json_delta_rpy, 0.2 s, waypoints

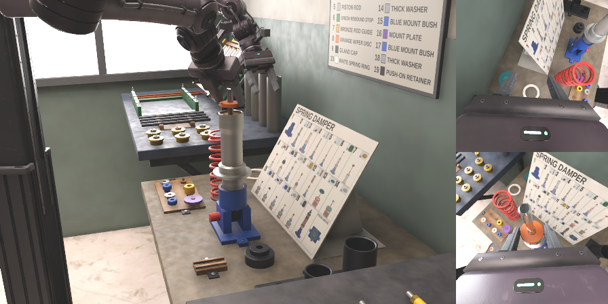R 430 -41 345, 31 53 -79, 86 -50 0, 50. L 545 314 301, 30 -51 -81, -86 -50 0, 66. Base. Camera 424 -1138 575, 0 95 -31, 100 -1 -3

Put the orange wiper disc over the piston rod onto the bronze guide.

{"right": {"position": {"x": 0.1, "y": 0.0, "z": -14.0}, "rotation": {"roll": 0.1, "pitch": 0.3, "yaw": 0.0}, "grip": 0.35}, "left": {"position": {"x": 0.4, "y": 0.2, "z": 0.3}}, "base": {"forward": -0.2, "left": 0.2, "turn_left": 0.0}}
